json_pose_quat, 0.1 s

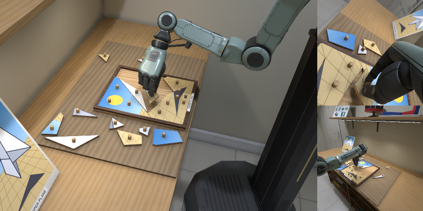R 506 -53 85, 0 0 -100, 49 87 0, 0, tips 19 44 149, 21 70 150, 8 53 81, -13 50 72. Base. Camera 624 994 895, -11 -76 -64, -99 7 8
{"arm": {"position": [0.506, -0.053, 0.085], "rotation": [0.000, 0.254, 0.967, 0.001], "gripper": 0.000, "thumb": [0.019, 0.044, 0.149], "index": [0.021, 0.070, 0.150], "middle": [0.008, 0.053, 0.081], "ring": [-0.013, 0.050, 0.072]}, "base": [0.000, 0.000, 0.000]}

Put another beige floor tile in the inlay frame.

{"arm": {"position": [0.506, -0.054, 0.069], "rotation": [0.000, 0.251, 0.968, 0.001], "thumb": [0.020, 0.051, 0.147], "index": [0.022, 0.063, 0.148], "middle": [0.008, 0.053, 0.080]}}
